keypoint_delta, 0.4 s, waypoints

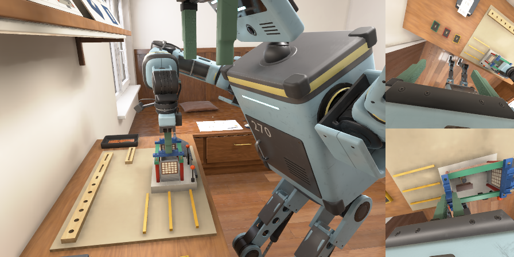R -83 323 725, 0 100 0, -11 0 99, 13. L 17 18 376, 0 100 0, -37 0 93, 110. Base. Camera 478, -1 34 94, 100 2 0

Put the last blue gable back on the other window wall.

R500503500499501513502501487 L500500500 B500500500
